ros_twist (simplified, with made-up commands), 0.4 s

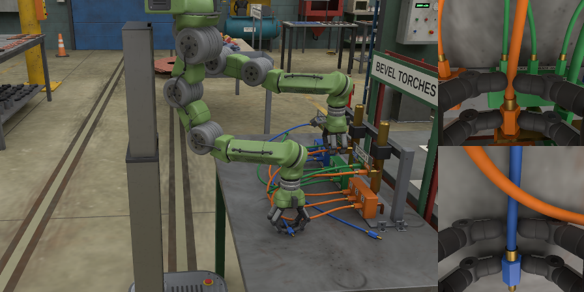R 335 -422 -2, 1 -5 -100, 100 8 1, 10, tips 19 -13 130, 18 13 130, -18 15 131, -18 -15 131. L 562 -172 156, 7 9 -99, 2 100 9, 3, tips 18 8 129, 18 -10 131, -18 -14 130, -18 13 129. Base. Camera -38 -1585 738, 12 93 -36, 99 -13 1

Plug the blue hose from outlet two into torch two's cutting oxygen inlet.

right_twist: {linear: {x: -0.001, y: 0.001, z: 0.000}, angular: {x: 0.00, y: 0.00, z: 0.00}}
right_gripper: {position: 0.000}
right_thumb: {thumb_x: 0.000, thumb_y: 0.007, thumb_z: 0.001}
right_index: {index_x: 0.000, index_y: -0.007, index_z: 0.002}
right_middle: {middle_x: 0.000, middle_y: 0.000, middle_z: 0.000}
right_ring: {ring_x: 0.000, ring_y: -0.003, ring_z: -0.002}
left_twist: {linear: {x: 0.012, y: 0.000, z: -0.001}, angular: {x: 0.00, y: 0.00, z: 0.00}}
left_gripper: {position: 0.000}
left_thumb: {thumb_x: 0.000, thumb_y: 0.000, thumb_z: 0.000}
left_index: {index_x: 0.000, index_y: 0.000, index_z: 0.000}
left_middle: {middle_x: 0.000, middle_y: 0.000, middle_z: 0.000}
left_ring: {ring_x: 0.000, ring_y: 0.000, ring_z: 0.000}
cmd_vel: {linear: {x: -0.001, y: 0.001}, angular: {z: 0.000}}
